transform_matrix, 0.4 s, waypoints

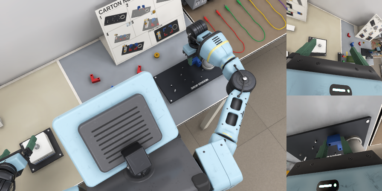R 577 -453 42, -19 -3 -98, 17 -99 0, 40. L 376 360 288, 73 -25 -64, -1 -93 36, 110. Base. Camera 2 38 1331, 35 -14 -93, -36 -93 0
right matrix: 0.968 0.165 -0.187 0.577 0.163 -0.986 -0.028 -0.453 -0.189 -0.004 -0.982 0.042; gripper: 0.040
left matrix: 0.688 -0.008 0.726 0.376 0.253 -0.934 -0.251 0.360 0.680 0.356 -0.641 0.288; gripper: 0.110
base: 0.000 0.000 0.000

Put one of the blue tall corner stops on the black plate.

right matrix: 0.968 0.165 -0.188 0.578 0.163 -0.986 -0.027 -0.454 -0.190 -0.005 -0.982 0.042; gripper: 0.050
left matrix: 0.688 -0.008 0.726 0.377 0.253 -0.934 -0.251 0.360 0.680 0.356 -0.641 0.288
